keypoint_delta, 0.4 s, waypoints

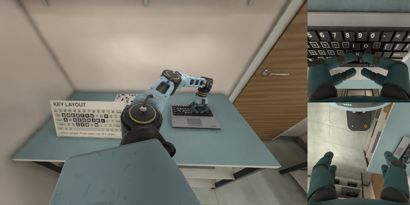R 228 140 -41, 0 100 0, -22 0 98, 112, tips 19 -66 131, 19 66 131, -19 66 131, -19 -66 131. L 316 552 492, -1 96 -28, 100 0 -4, 13, tips 19 14 109, 19 -15 109, -19 -13 109, -19 13 109. Base. Head 77 42. Camera 1376, 0 68 74, 100 0 0

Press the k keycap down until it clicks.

R500500500500500500500500500 L500494498489499499510499499t500495500i500505500m500504501r500495501 B500500500 E500500
